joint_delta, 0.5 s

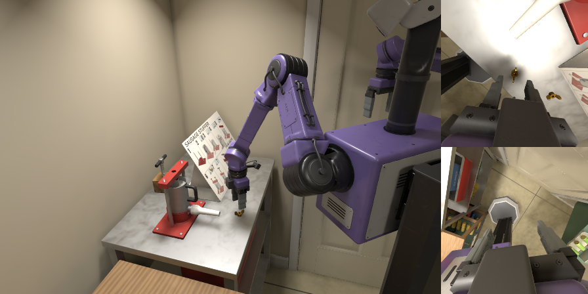R joints 155 66 68 130 1 -130 111, 300 -221 378, 0 0 -100, 0 -100 0, 94. L joints 142 -12 -14 125 51 -30 54, 399 296 69, 0 0 -100, 100 2 0, 48. Torso joints 787. Base. Camera -395 618 722, 86 -28 -43, -34 -94 -6

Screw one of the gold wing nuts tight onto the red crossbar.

R500501500500500500500500 L417551521468504586447500 B500500500
